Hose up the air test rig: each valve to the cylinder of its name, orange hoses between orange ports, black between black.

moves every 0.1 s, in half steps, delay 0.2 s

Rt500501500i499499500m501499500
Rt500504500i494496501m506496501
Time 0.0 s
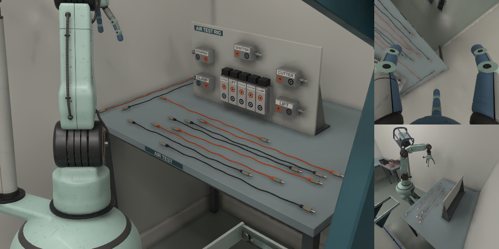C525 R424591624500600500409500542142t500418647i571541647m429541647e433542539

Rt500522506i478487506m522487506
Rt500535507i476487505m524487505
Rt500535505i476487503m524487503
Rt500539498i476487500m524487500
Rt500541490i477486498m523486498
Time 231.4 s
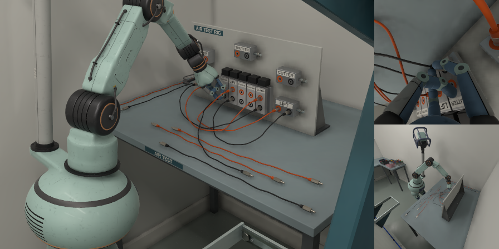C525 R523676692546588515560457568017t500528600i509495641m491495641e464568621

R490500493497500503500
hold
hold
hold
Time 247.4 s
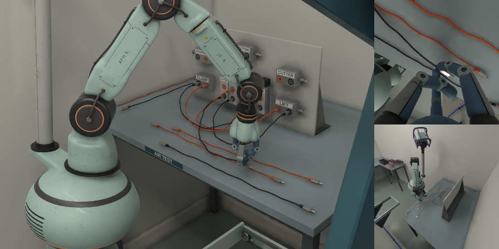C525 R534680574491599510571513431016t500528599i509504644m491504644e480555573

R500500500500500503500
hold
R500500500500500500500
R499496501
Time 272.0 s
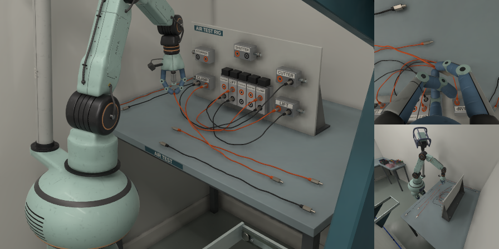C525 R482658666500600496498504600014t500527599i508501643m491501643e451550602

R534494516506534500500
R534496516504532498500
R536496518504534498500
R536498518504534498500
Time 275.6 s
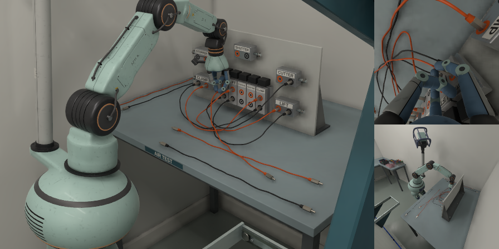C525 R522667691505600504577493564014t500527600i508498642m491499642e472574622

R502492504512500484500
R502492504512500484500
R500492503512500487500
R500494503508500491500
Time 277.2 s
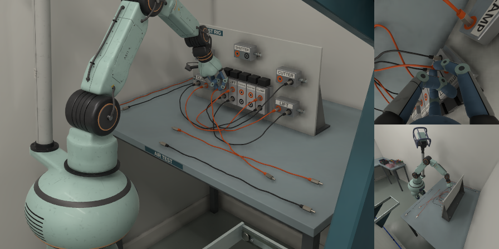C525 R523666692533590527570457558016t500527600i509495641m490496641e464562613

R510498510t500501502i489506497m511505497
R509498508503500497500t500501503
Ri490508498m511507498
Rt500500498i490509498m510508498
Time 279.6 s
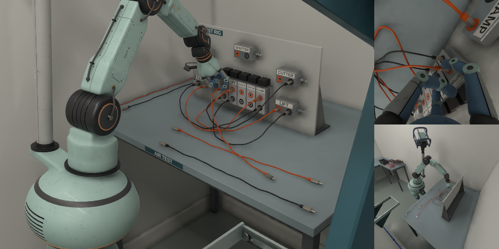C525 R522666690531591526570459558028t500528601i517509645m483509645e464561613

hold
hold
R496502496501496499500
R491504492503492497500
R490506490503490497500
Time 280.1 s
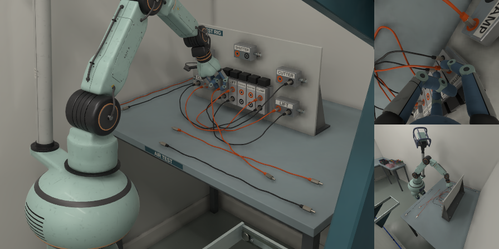C525 R522666690531591526570459559027t500529602i515509647m484509646e463561612

R490506490503490497500
hold
hold
hold
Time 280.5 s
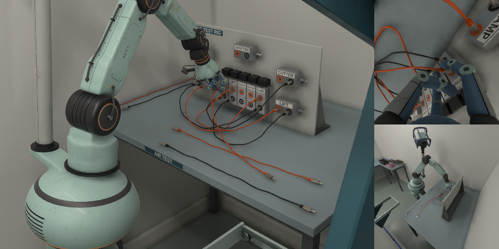C525 R520667688531590530565456562027t500529602i515509647m484509646e462559610

hold
Ri493496500m507496500
Ri486492493m513493494
Ri486492492m513492493
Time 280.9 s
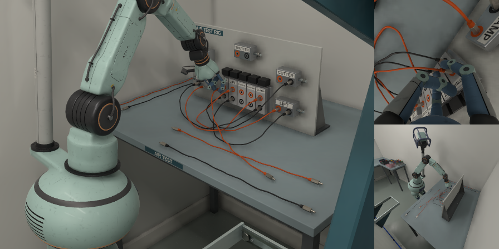C525 R520667688531590530565456562025t500529602i514508647m485508646e463559610

Ri488493492m514492491
Ri487492490m514493490
Ri486493490
Rt500499499
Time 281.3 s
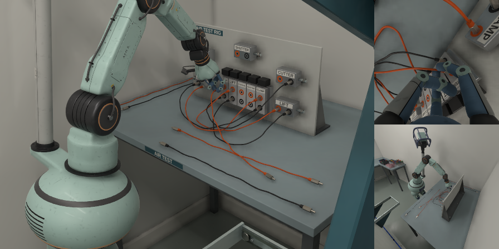C525 R520667689531590530565456562014t500529602i507502643m492503643e463559611

Rt500499497
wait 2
Ri486494491
Rt500500501
Ri487494491
R501498499
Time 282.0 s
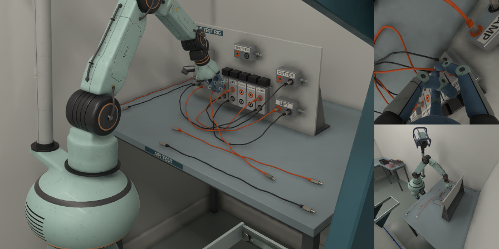C525 R520667689531590530565456562013t500528599i507501642m492501643e463559611

R506498503
R509498508
R512498511t500500499
R514500514
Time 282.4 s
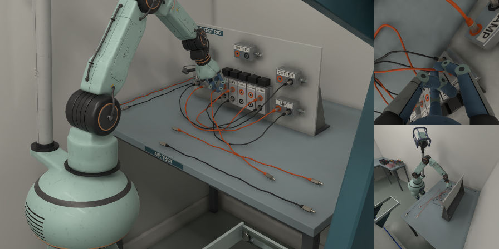C525 R521667689531590530565457562013t500528600i507497641m492498641e463560611

R514500514501500499500i488500494m512502495
R516500515i489502496m511504496
R519500518m510506497
R522500521t500500501i490506498m509508499
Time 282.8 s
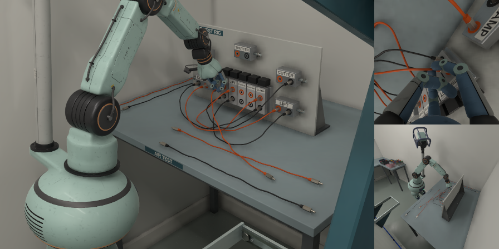C525 R523667691531590530565456562018t500528599i507491638m492492639e464561612

R522500524
hold
R514500514
hold
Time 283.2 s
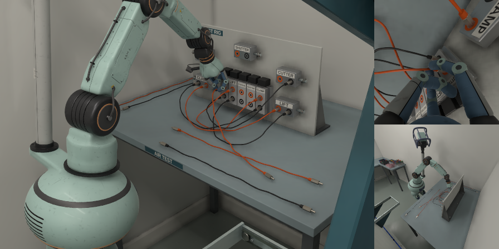C525 R524667693531590530565457563022t500528600i507487637m492488637e465563614

hold
hold
R503500503
R493500493
R490500490
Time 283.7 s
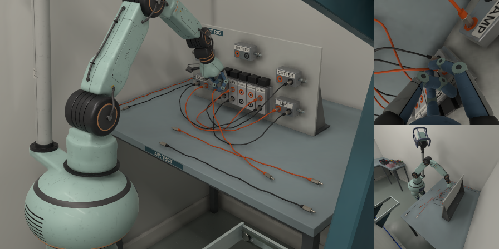C525 R524667692531590530565456562021t500528600i507488638m492489638e465562613

R490500490
R490498490t500500501i489502495m511504496
R491498492i488499493m512501494
Rt500501502i490498495m509501496
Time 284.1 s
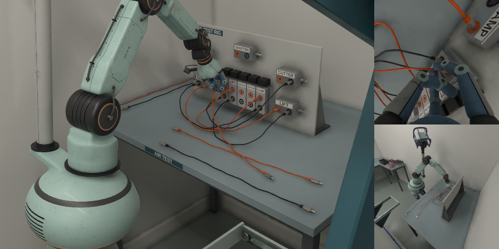C525 R522667690532590531565456562013t500528601i507498642m492499642e464560612

R496500496i489497494m510498494
Rt500500498m511496493
Ri489495492m512495492
Ri506507504m495503500
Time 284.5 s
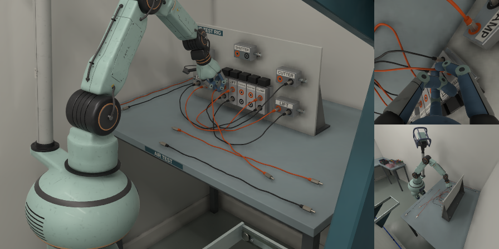C525 R521667690532590531565456562013t500528601i507501642m492501643e463560611

Ri508508504m493504499
R497498497i510511505
Rt500500501i509509504m492505501
Ri503503501m496504503
Rt500500502i500499500m499503504
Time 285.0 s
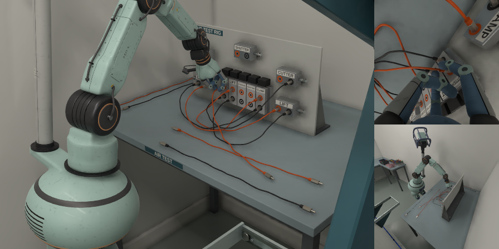C525 R521666689532590531565456562024t500528600i515509647m486505642e463560611

Rt500500502i498497499m502501503
Ri498498499m502500502
Rm502500501
hold
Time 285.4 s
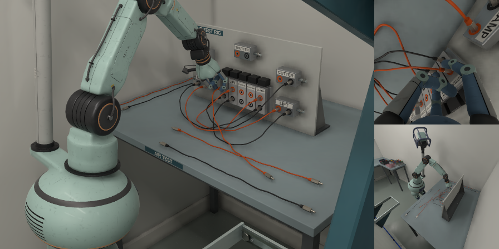C525 R521667689532590531565456562028t500528602i516510647m484508646e463560611

hold
R497486497
R494468492
R490454485
R485448475
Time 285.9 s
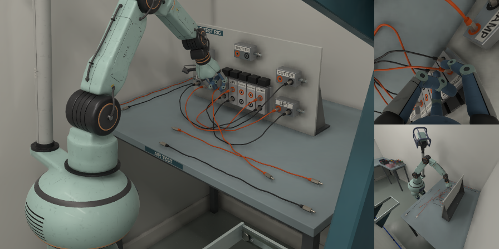C525 R521664689532590530565456562026t500528602i515509647m485508647e462558609

R482446455499504501500
R483448434499510501500
R488460417496520504500
R495474410494530506500
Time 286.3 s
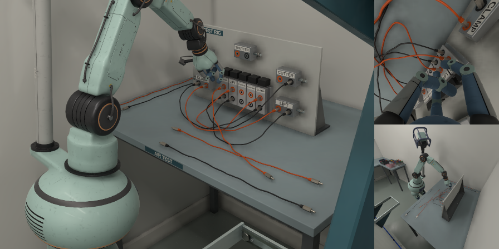C525 R517653681532590530566456561026t500528602i515509647m485508647e455550599

R504486409495534509500
R508492414495536509500
R512498418495536509500
R514500425495536509500
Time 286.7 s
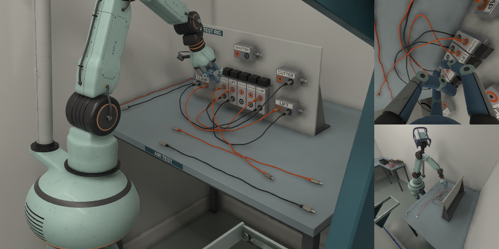C525 R517648661533592520580461546026t500528602i515509647m485508647e450545589

R517502427496536507500
R518502432496536507500
R520504433497536509500
R521506434497536509500
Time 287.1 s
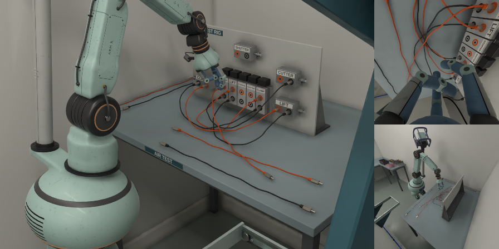C525 R520648644531595509592467523026t500528602i515509647m485508647e449544585

R520506436497536509500
R520506436500536508500
R523508436500536508500
R524510437500536508500
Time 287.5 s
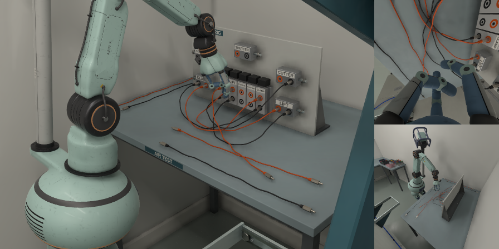C525 R524649629526597500597474497026t500528602i515509647m485508647e450544583

R525510436500536508500
R524510434502536507500
R524512434502536507500
R527512434503534508500
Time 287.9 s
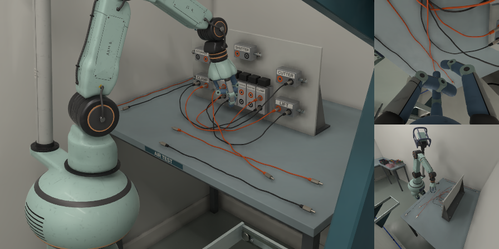C525 R530651615518598494594481470026t500528602i515509647m485508647e454544582

R528514433503536508500
R529516429504536507500
R532520426504536507500
R534522424503534506500
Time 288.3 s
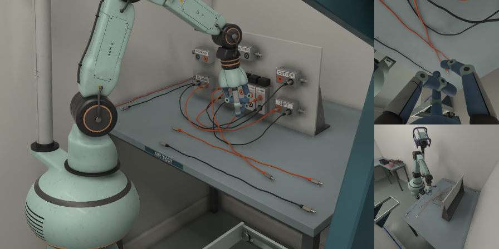C525 R535654600510599493583488445026t500528602i515509647m485508647e460546581

R535526420504534504500
R535530420504532504500
R534536424504526504500
R530538434503520503500
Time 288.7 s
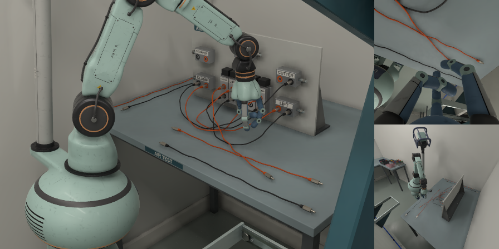C525 R543660583504600496566494425026t500528602i515509647m485508647e470550577

R524538449
R516538463
R509536479
R505530489
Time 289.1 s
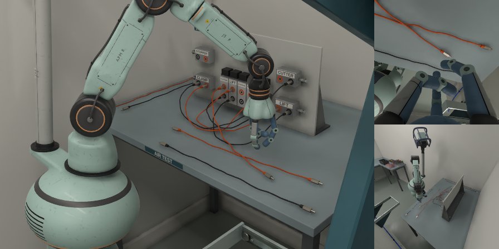C525 R549668570501600497556497418026t500528602i515509647m485508647e479555573

R503516497
R500506500
hold
hold
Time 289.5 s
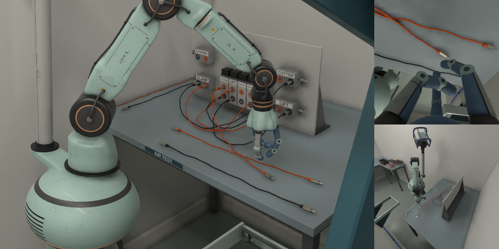C525 R550673568502600497557497418026t500528602i515509647m485508647e481556573

R503514506500502500500
R506530511500504500500
R506540511500506500500
R506544508
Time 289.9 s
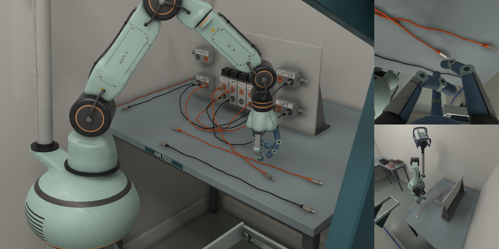C525 R550675569502600497556496417026t500528602i515509647m485508647e483558574

R504544507501504499500
R503538506
R500530503
R500524500
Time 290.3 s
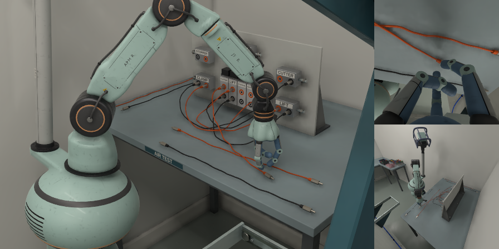C525 R551685570502600497553497415026t500528602i515509647m485508647e488562574

R500514500
R500508500
R500504500
hold
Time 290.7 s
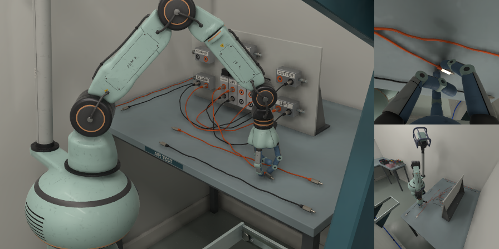C525 R551689571502600497553497415026t500528602i515509647m485508647e490564574

hold
Ri494497500m503498500
Ri488493494m512493494
Ri488493493m512493493
Ri488493493m512494493
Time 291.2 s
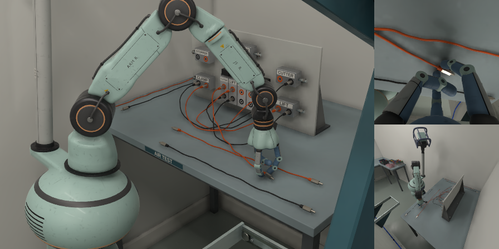C525 R551690571502600497553497415023t500528602i513508647m486508646e490564574

Ri488494492m513495492
Ri487496492m513497492
Ri487498493m513498493
Rm513499493
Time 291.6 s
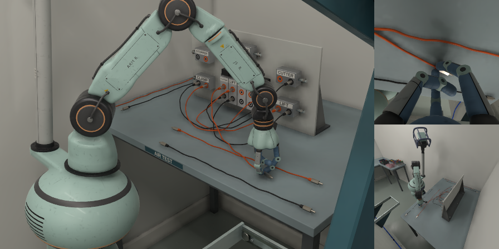C525 R551690571502600497553497415015t500528602i509501643m491501643e490564574

Rt500500497
hold
hold
hold
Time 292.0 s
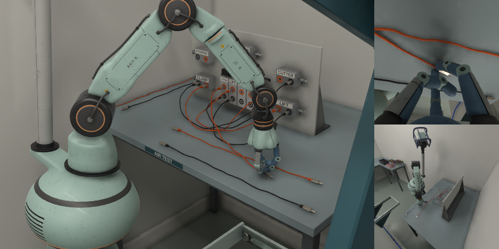C525 R551690571502600497553497415015t500528600i509501643m491501643e490564574

R501502499509500505500
R501502496516500510500
R501502496519500512500
R503502497517498511500
